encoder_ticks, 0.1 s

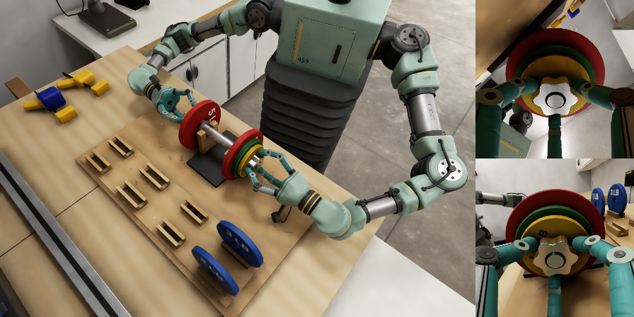R joints 3 63 -5 101 -49 74 -156, 421 -282 104, 26 97 0, 73 -19 -66, 52, tips 0 -34 147, 30 17 147, -30 17 147. L joints 69 33 -84 81 -30 68 -38, 489 -23 103, -26 -96 0, 95 -26 17, 51, tips 0 34 147, 29 -16 147, -29 -17 147. Torso joints 478. Base. Camera 910 119 738, -53 -26 -81, -45 89 1
2079,2766,1993,3200,1491,2890,275,52,0,-34,147,30,17,147,-30,17,147,2829,2422,1096,2966,1705,2818,1614,51,0,34,147,29,-16,147,-29,-17,147,478,0,0,2048

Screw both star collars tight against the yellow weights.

2080,2765,1994,3204,1486,2887,267,34,0,-29,147,25,14,147,-25,15,147,2832,2423,1091,2971,1707,2810,1633,35,0,35,147,24,-14,147,-25,-15,147,478,0,0,2048
